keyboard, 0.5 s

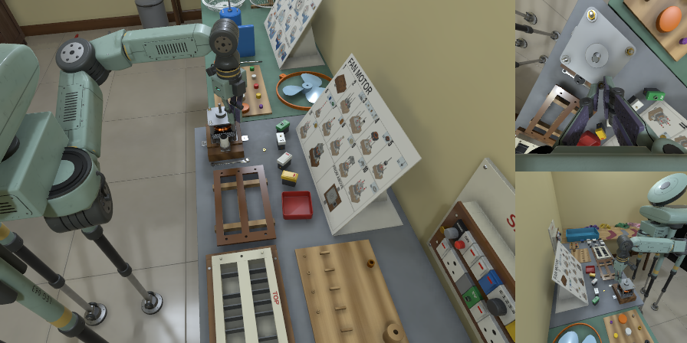R -94 640 779, 0 100 0, 69 0 72, 7. Base. Camera 770, -3 75 66, 100 4 0

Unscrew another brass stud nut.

> d1 r1 w2 q17 z15
